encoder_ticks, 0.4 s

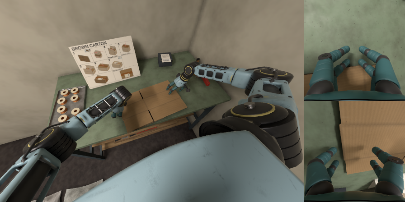R joints 39 74 -62 90 86 -54 -78, 470 -406 43, 21 19 -96, 1 98 20, 80, tips 19 -48 131, 19 48 131, -19 48 131, -19 -48 131. L joints 58 1 -85 64 37 -96 -120, 499 40 32, 21 41 -89, 98 -14 17, 20, tips 19 18 131, 19 -18 131, -19 -18 131, -19 18 131. Torso joints 814. Base. Head -28 57. Camera 116 -35 641, 48 -25 -84, -46 -89 0
2486,2890,1347,3069,3028,1434,1164,80,19,-48,131,19,48,131,-19,48,131,-19,-48,131,2704,2055,1076,2778,2473,951,680,20,19,18,131,19,-18,131,-19,-18,131,-19,18,131,814,0,0,2048,1733,2697

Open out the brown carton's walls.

2482,2878,1344,3056,3022,1443,1162,80,19,-48,131,19,49,131,-19,49,131,-19,-48,131,2696,2049,1071,2759,2468,967,678,20,19,18,131,19,-18,131,-19,-18,131,-19,18,131,814,0,0,2048,1734,2697
